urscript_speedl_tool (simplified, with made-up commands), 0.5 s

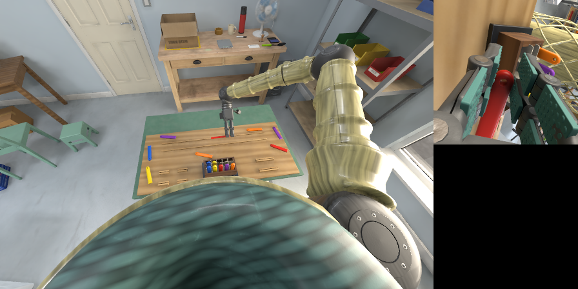R 77 695 536, 11 69 -72, 2 -72 -69, 21. Base. Head -15 57. Camera 856, 0 83 55, 100 0 0

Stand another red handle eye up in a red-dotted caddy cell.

speedl(in_tool([-0.062, 0.123, 0.027, -0.65, 0.32, 1.38]), a=5)
rq_move(255)
set_base([0.000, 0.000, 0.000])
set_head([0.00, 0.00])
